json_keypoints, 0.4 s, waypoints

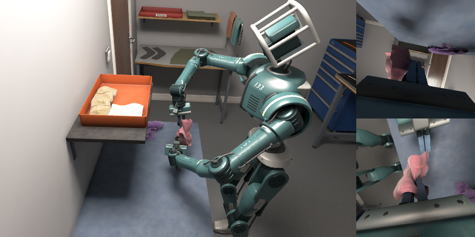R 412 -123 211, -20 7 -98, 98 0 -20, 9. L 441 -72 118, -6 -93 -35, 100 -7 1, 2. Base. Camera 506 1023 1028, -5 -83 -56, -100 2 6
{"right": {"points": [436.3, -131.6, 328.3, 398.0, -123.1, 214.0, 426.4, -123.0, 208.1]}, "left": {"points": [448.8, 40.3, 160.3, 452.1, -72.6, 118.3, 430.2, -71.0, 118.1]}, "base": [0.0, 0.0, 0.000]}

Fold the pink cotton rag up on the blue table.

{"right": {"points": [436.5, -131.7, 312.2, 399.9, -123.2, 197.5, 424.8, -123.1, 192.4]}, "left": {"points": [455.6, 62.7, 209.2, 450.5, -39.6, 146.0, 430.7, -36.6, 145.8]}, "base": [0.2, -0.3, 0.000]}
